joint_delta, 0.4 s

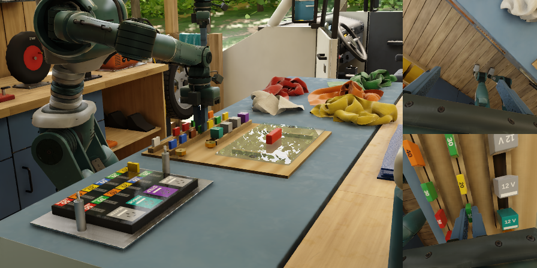R joints 84 47 -102 111 -101 76 3, 410 -183 39, 0 0 -100, 89 -45 0, 10. L joints -30 126 30 110 117 -76 34, 411 325 234, 0 0 -100, 0 -100 0, 110. Torso joints 438. Base. Camera 468 -1590 435, -4 96 -29, 100 3 -3

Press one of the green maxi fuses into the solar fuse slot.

R510505507508510512510490 B500500500
